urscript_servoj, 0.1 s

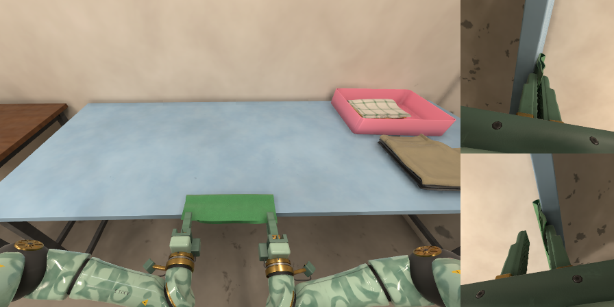R joints 52 28 -114 100 -14 -117 67, 459 -121 12, 100 1 -1, -1 -1 -100, 24. L joints 55 29 -114 103 -6 -116 65, 467 128 9, 99 3 -11, 11 -2 99, 3. Torso joints 308. Base. Head 0 42. Camera 161 0 551, 74 0 -67, 0 -100 0
servoj([0.9089, 0.4936, -1.9887, 1.7472, -0.2393, -2.0386, 1.1693]) # right
rq_move(200) # right
servoj([0.9526, 0.5058, -1.9829, 1.7979, -0.1054, -2.0242, 1.1304]) # left
rq_move(247) # left
set_torso([0.308])
set_base([0.000, 0.000, 0.0000])
set_head([-0.0016, 0.7345])

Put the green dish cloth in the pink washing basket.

servoj([0.9129, 0.4946, -1.9892, 1.7443, -0.2391, -2.0320, 1.1688]) # right
rq_move(255) # left
set_head([-0.0016, 0.7321])
